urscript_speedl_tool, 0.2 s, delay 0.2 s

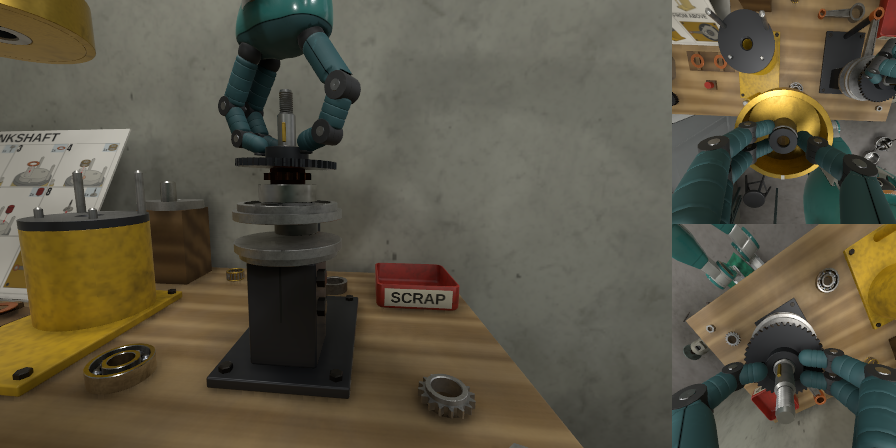R -44 -24 265, 0 100 1, -82 -1 57, 30, tips 0 -25 129, 12 22 130, -12 23 131. L -233 -133 220, 0 100 1, 99 0 -13, 22, tips 0 21 144, 12 -18 146, -12 -18 146. Base. Head -5 8. Camera 170, 0 14 99, 100 0 0

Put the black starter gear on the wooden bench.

speedl(in_tool([-0.002, 0.004, -0.140, 0.00, 0.00, 0.00]), a=5) # right
rq_move(225) # right
set_thumb([0.000, 0.010, -0.009]) # right
set_index([0.000, -0.006, -0.002]) # right
set_middle([0.000, -0.009, -0.005]) # right
speedl(in_tool([0.000, 0.000, 0.000, 0.00, 0.00, 0.00]), a=5) # left
rq_move(241) # left
set_thumb([0.000, 0.000, 0.000]) # left
set_index([0.000, 0.000, 0.000]) # left
set_middle([0.000, 0.000, 0.000]) # left
set_base([0.000, 0.000, 0.00])
set_head([0.00, 0.00])
